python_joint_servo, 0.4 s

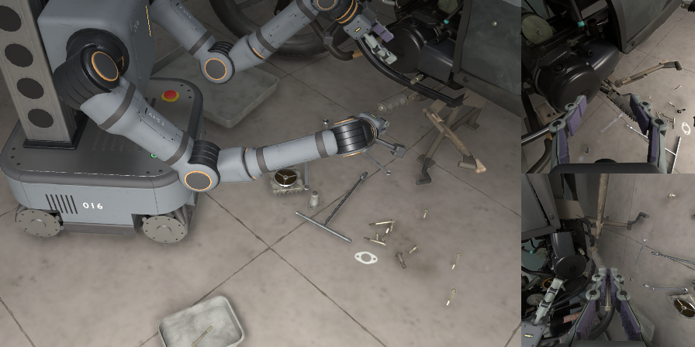R joints 38 1 76 51 -78 -137, 685 -54 317, 44 75 -49, -35 -36 -86, 4. L joints 42 -16 93 -20 -85 -5, 709 146 409, 76 7 -65, 0 -99 -11, 74. Torso joints 22. Camera 441 -1080 1190, -3 70 -72, 100 5 1
right.servo_j([0.661, 0.018, 1.329, 0.888, -1.366, -2.394])
right.gripper.move(0.004)
left.servo_j([0.735, -0.281, 1.617, -0.350, -1.479, -0.088])
left.gripper.move(0.074)
torso.move(0.022)

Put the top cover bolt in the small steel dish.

right.servo_j([0.484, 0.190, 1.616, 0.779, -1.515, -2.215])
right.gripper.move(0.000)
left.servo_j([0.812, -0.297, 1.447, -0.515, -1.357, -0.326])
left.gripper.move(0.079)
